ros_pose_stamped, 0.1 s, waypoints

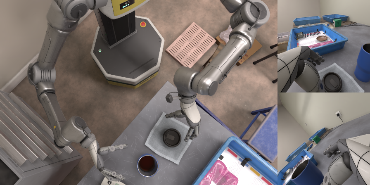R 653 -407 138, 61 74 -28, 77 -64 2, 103, tips 9 -8 134, 25 110 135, 6 111 135, -11 111 131. L 663 -151 132, 8 -49 -87, -98 -18 1, 103, tips 9 8 134, 25 -110 135, 7 -111 135, -11 -111 131. Camera 609 -308 1017, -17 12 -98, 55 83 0
right_pose: {position: {x: 0.6532, y: -0.4071, z: 0.1381}, orientation: {x: -0.720, y: -0.347, z: -0.547, w: 0.249}}
right_gripper: {position: 0.1030}
right_thumb: {thumb_x: 0.0090, thumb_y: -0.0084, thumb_z: 0.1335}
right_index: {index_x: 0.0248, index_y: 0.1105, index_z: 0.1355}
right_middle: {middle_x: 0.0063, middle_y: 0.1111, middle_z: 0.1351}
right_ring: {ring_x: -0.0114, ring_y: 0.1110, ring_z: 0.1313}
left_pose: {position: {x: 0.6629, y: -0.1508, z: 0.1324}, orientation: {x: 0.743, y: -0.618, z: 0.196, w: 0.167}}
left_gripper: {position: 0.1029}
left_thumb: {thumb_x: 0.0090, thumb_y: 0.0085, thumb_z: 0.1335}
left_index: {index_x: 0.0248, index_y: -0.1104, index_z: 0.1355}
left_middle: {middle_x: 0.0070, middle_y: -0.1108, middle_z: 0.1355}
left_ring: {ring_x: -0.0110, ring_y: -0.1115, ring_z: 0.1310}

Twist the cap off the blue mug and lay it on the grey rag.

finished: true
